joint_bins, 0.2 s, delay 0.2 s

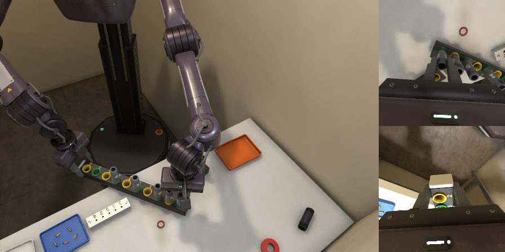R joints 63 13 -81 61 -65 -17 58, 550 -1 31, 8 23 -97, -94 34 0, 45. L joints 66 15 -7 14 -53 -74 -141, 673 324 100, 0 0 -100, -3 -100 0, 20. Torso joints 816. Camera 1006 301 820, -64 5 -77, -1 100 7

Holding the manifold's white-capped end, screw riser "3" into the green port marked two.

128 128 128 128 128 128 128 81 128 128 128 128 128 128 128 81 128
